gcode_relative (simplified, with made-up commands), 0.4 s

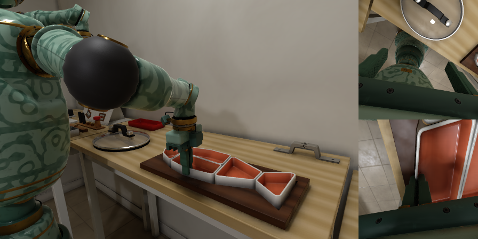R 184 -501 39, 0 -1 -100, 97 -24 0, 4. L 348 -18 331, 0 0 -100, 0 -100 0, 110. Base. Camera -314 -704 309, 89 39 -23, 39 -92 -7

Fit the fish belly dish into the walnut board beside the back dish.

T1 G91 G1 X0.0 Y0.0 Z0.0 A0.0 B0.0 C0.0 S21.7
